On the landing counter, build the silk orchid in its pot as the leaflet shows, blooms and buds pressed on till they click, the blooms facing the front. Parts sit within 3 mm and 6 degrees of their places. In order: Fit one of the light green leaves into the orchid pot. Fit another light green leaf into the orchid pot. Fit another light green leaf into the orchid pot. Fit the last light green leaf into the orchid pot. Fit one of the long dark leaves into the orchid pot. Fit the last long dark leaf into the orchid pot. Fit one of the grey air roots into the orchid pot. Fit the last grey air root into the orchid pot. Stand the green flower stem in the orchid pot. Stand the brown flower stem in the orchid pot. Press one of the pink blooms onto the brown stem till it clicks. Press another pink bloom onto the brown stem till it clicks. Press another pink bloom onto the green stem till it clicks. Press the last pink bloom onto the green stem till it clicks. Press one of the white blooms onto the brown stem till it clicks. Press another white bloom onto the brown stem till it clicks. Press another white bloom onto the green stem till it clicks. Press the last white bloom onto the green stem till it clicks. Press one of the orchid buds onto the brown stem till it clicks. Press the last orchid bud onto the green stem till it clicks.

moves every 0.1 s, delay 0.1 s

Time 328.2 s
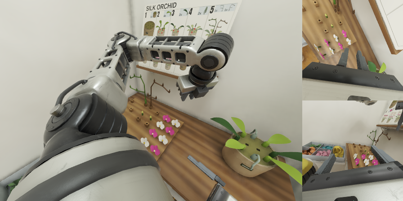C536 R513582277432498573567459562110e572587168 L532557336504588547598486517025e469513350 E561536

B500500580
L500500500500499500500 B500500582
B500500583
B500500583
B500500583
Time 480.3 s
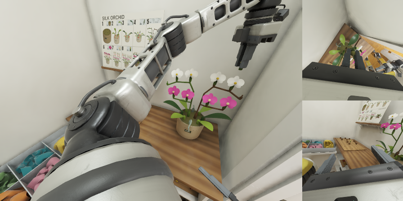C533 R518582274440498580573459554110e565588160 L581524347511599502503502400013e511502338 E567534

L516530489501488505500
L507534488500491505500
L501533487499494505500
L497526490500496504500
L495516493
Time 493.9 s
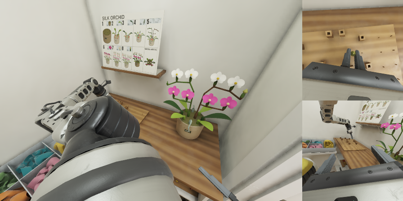C533 R518582274440498580573459554110e565588160 L428604403535587535570500428013e414558313 E567534

L540467493
L540468491500501499500
L540468490e499496500
L539467488500500498500
L539466487
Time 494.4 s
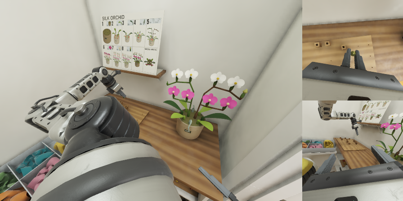C533 R518583274440498580573459554110e565588160 L452584398537586535570500428013e412553311 E567534

L537466486
L536465485
L536465484500501499500
L536465484e506493514
L536466484500500499500e509492518
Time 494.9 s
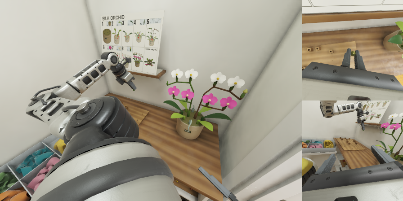C533 R518583274440498580573459554110e565588160 L470567390538586535570499428013e412548315 E567534

L537467484e510489520
L538468484500500499500e513490522
L540469484
L542472485
L544477486500501499500
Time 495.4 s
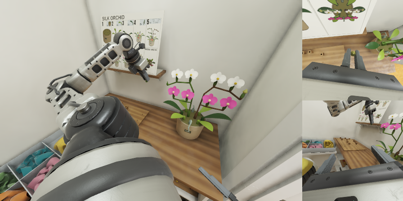C533 R518583274440498580573459554110e565588160 L491549382539585536570498428013e419543326 E567534

L545482487
L544487488
L537495491
L528503494
L516507496
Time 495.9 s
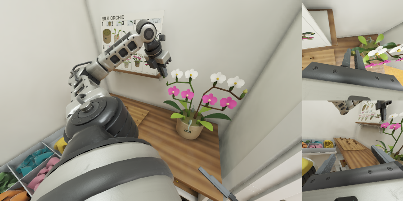C533 R518583274440498580573459554110e565588160 L514543375539585536569498428013e433534341 E567534

L507508497
L502505499
L500502500
hold
hold
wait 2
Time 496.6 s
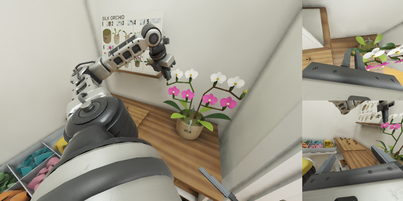C533 R518583274440498580573459554110e565588160 L516545375540585536569498428013e433534341 E567534

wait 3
L501502500501500502500
L501503500501500503500
L501503500500500503500
hold
L500501500
L500502500
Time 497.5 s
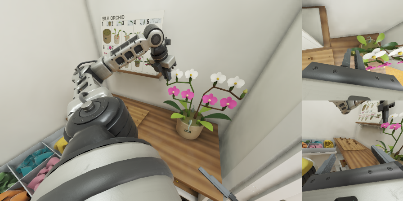C533 R518583274440498580573459554110e565588160 L517546375536586536569501428013e435533342 E567534

L500504500
L500504500
L500503500
hold
hold
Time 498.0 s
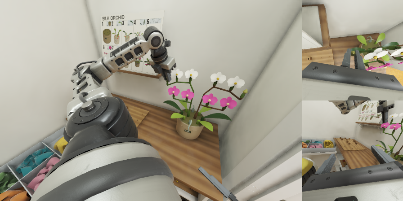C533 R518583274440498580573459554110e565588160 L517548375537586536569501428013e434533341 E567534

hold
L499503500
L498506501
L496508503e497505497
L493509503
L493510503
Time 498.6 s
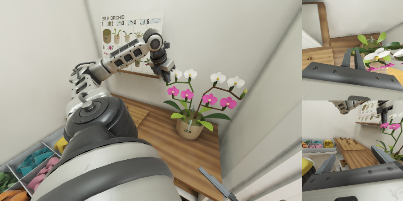C533 R518583274440498580573459554110e565588160 L515550375537586536569501428013e432535340 E567534

L495511503
L497511502
L498512501
L499511501
hold
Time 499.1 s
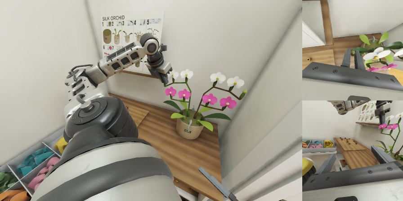C533 R518583275440498580573458554110e565588160 L513552377538585537569501428013e430536338 E567534

L502505499
L505500498
L507496497
L508494497
L507494497
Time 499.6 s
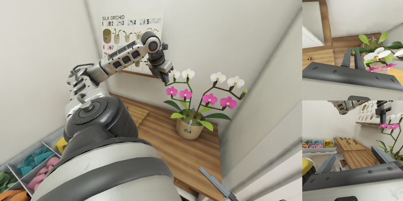C533 R518583274440498580573459554110e565588160 L515550375537586536569501428013e433534340 E567534

L504496498
hold
L500498500
hold
hold
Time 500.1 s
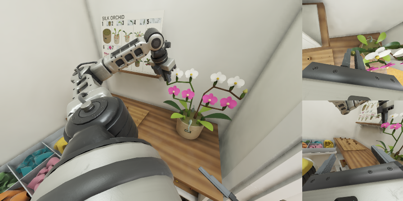C533 R518582274440498580573459554110e565588160 L517549375536586536569501428013e434534341 E567534

hold
L500502500
L500504500
hold
hold
hold
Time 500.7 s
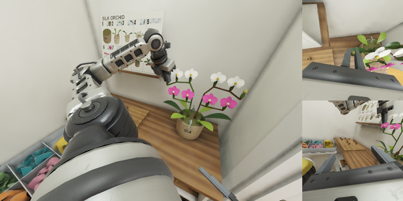C533 R518583274440498580573459554110e565588160 L517549375536586536569501428013e433534341 E567534

L501500500500500500510
L501500500500500500509
hold
hold
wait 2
L496492497
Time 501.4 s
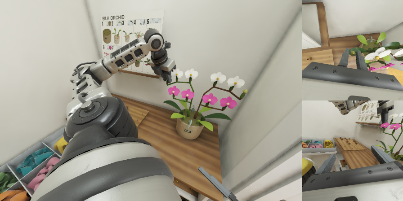C533 R518583274440498580573459554110e565588160 L517549375536586536569501428022e434534341 E567534

L492482493
L488473489
L485468485
L484464479
L486464474
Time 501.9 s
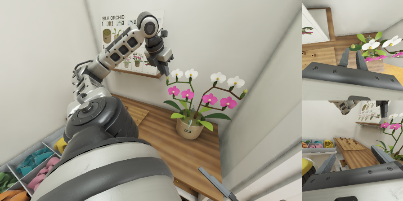C533 R518583274440498580573459554110e565588160 L511537369537586536569501428022e434534341 E567534

L491473478
L496483484499500500500
L498488488
Re501500500 L499488489e506492503
Re501500499 L501488490e503488501
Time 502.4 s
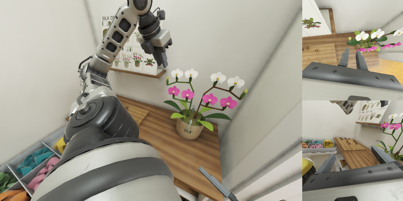C533 R518582274440498580573459554110e565588160 L507524359537586536569500428022e439530344 E567534

Re500500500 L504489492e503487501
L506489495e505488501
L509492500e509490502
L512496505e510496504
L514498508e512498504
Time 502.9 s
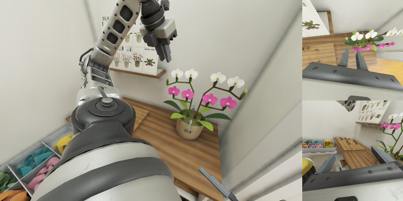C533 R518582274440498580573459554110e565588160 L511519357536586536569501428022e443525346 E567534

L514499508e507495502
L514500507e499487497
L513500506e492480493
L515498502
L516493495
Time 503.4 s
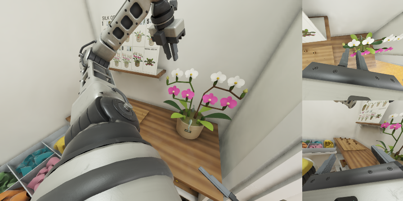C533 R518582274440498580573459554110e565587160 L519518360536586536569501428022e442516344 E567534

L513492491
L509493491
L505495494
hold
hold
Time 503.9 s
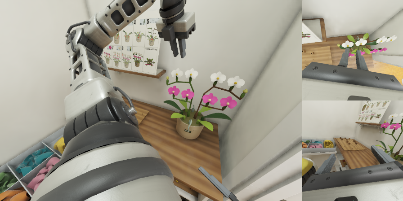C533 R518582274440498580573459554110e565588160 L523515357537586536569501428022e442506341 E567534

hold
hold
hold
hold
hold
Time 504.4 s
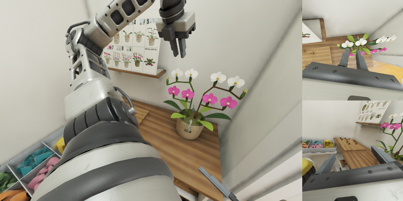C533 R518582274440498580573459554110e565587160 L523515357537586536569501428022e442506341 E567534

hold
hold
hold
hold
hold
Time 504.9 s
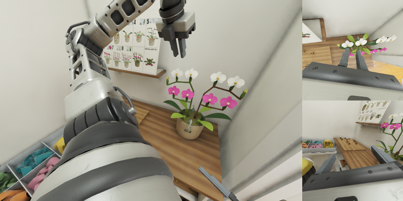C533 R518582274440498580573459554110e565587160 L523515357537586536569501428022e442506341 E567534

done
